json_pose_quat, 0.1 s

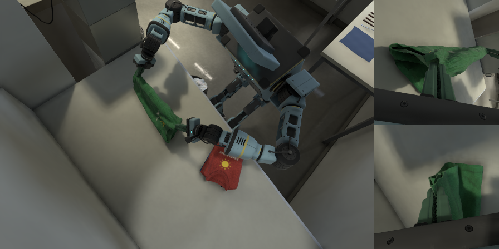R 627 -331 146, 52 1 -86, -86 -2 -52, 3. L 613 64 168, 39 -72 -57, -38 -70 61, 2. Base. Camera 855 373 1117, -28 -29 -92, -83 55 8
{"right": {"position": [0.627, -0.331, 0.146], "rotation": [0.191, -0.687, 0.675, -0.190], "gripper": 0.003}, "left": {"position": [0.613, 0.064, 0.168], "rotation": [0.377, 0.881, -0.099, 0.266], "gripper": 0.002}, "base": [0.000, 0.000, 0.000]}

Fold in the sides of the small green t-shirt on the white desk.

{"right": {"position": [0.650, -0.330, 0.162], "rotation": [0.172, -0.692, 0.679, -0.176], "gripper": 0.000}, "left": {"position": [0.635, 0.066, 0.185], "rotation": [0.374, 0.877, -0.107, 0.283], "gripper": 0.001}}
